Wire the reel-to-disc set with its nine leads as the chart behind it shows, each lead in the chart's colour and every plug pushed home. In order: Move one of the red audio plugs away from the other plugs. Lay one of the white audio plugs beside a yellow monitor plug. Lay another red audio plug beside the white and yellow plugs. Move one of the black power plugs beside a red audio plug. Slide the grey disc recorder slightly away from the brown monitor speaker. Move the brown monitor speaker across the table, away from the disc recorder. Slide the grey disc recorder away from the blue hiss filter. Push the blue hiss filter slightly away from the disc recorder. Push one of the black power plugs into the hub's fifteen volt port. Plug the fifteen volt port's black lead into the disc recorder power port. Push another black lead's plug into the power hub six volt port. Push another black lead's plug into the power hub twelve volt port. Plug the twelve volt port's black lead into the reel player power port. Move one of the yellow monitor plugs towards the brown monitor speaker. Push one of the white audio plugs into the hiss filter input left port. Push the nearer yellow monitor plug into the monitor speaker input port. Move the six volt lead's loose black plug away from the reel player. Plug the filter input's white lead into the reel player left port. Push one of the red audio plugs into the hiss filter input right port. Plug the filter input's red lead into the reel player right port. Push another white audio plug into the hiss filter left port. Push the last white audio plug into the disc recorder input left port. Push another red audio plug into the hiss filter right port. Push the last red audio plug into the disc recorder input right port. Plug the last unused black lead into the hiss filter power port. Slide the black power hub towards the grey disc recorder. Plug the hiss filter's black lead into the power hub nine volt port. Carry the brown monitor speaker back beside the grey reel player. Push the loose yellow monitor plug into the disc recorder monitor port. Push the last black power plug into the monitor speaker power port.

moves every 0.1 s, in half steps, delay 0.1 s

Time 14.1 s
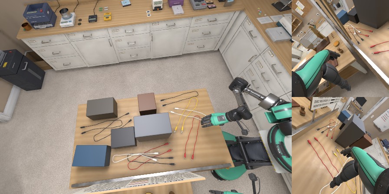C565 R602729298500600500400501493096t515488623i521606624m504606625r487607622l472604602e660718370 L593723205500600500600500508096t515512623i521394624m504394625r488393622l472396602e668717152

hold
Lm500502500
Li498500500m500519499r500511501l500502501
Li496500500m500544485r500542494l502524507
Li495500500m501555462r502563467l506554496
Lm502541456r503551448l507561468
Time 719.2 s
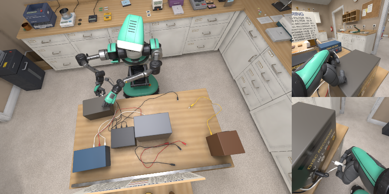C565 R386772380535585461407529479001t518535606i518557609m507546562r489544556l478542550e333740462 L404741346438576483515533593014t519473606i517431608m506457574r490460566l478461560e508728423

R503500486 Lt491508501
R503500486503500501500
R503498486503498501500 L494522496496500500500t491509501
R503498486 Lt491509501
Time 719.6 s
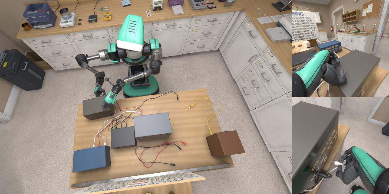C565 R387772377535586463407529479001t518535606i518557609m507546562r489544556l478542550e334739458 L404741346437576483515533593015t519473606i517431608m506457574r490460566l478461560e508728423

R501500487503500501500 Lt491509501
R503500486 Lt490509500
R503498486e505490487
R503498486502500499500e504490489 Lt491510500
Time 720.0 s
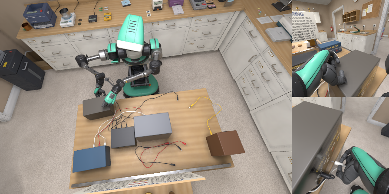C565 R387772374535587464407529479001t518535606i518557609m507546562r489544556l478542550e335738456 L404741345437576483515533593015t518474605i517431608m506457574r490460566l478461560e508728423

R503498488e503492488
R503502488e503496488 Lt493511500
R501500488e502496490 Lt494510500
R501500488e503496492
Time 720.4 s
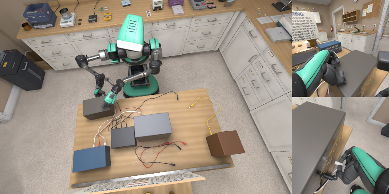C565 R388772373535587465407529479001t518535606i518557609m507546562r489544556l478542550e336737454 L403741346437576483514533593015t517474605i517431608m506457574r490460566l478461560e507728423

R500500491e503496492 L499522498t494509500
R502502490e503498492 Lt495509500
R501500488t501512494i503487491e504496489 Lt495510500
R501500488t502514493i504485490e504496489 Lt496510500
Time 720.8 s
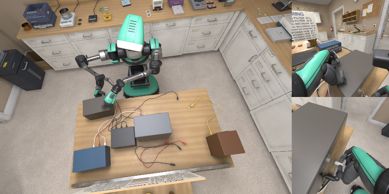C565 R388772371535587465407529479001t517535606i518557609m507546562r489544556l478542550e336736453 L404741346438576483514533593015t518474605i517431608m506457574r490460566l478461560e508728423

R502500490t503517491i504483488e503498492 L497520497t497510501
R500502500t503519489i504481486
Lt497510501
Rl500499500 L496520500t497510501
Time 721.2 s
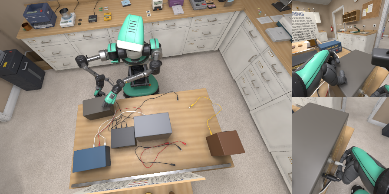C565 R388772370535587465407529479001t518535606i519556609m507546562r489544556l478542550e337736452 L404742345438576483514533593016t519474605i517431608m506457574r490460566l478461560e508728423

Lt497510500
hold
Lt497509500
Rt502515492i503485489r500500499l500501500
Rt501511494i502487492 L495520502t497509500
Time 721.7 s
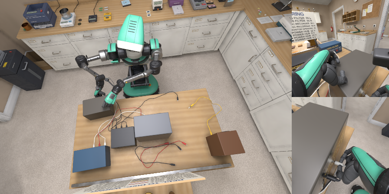C565 R388772370535587465407529479001t518535607i519556609m507546562r489544556l478542550e337736453 L404742345438576483515533593016t521475605i517431608m506457574r490460566l478461560e508728423

hold
Rl501500500 L492522501
R500500500t501513493i502486490 Lt497510501
Rt501516491i502484488
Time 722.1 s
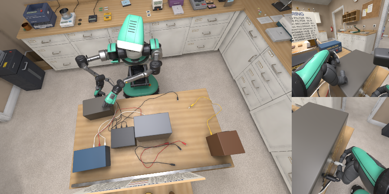C565 R388772370535587465407529479001t518535607i520557609m507546562r490543555l478542550e337736453 L404742345437576483515533593016t521475605i517431608m506457574r490460566l478461560e508728423

Rt502518489i503482486r500500501
Rt502517490i504483487
Rt502512493i503487491r500500499
Rt502512494r500500499
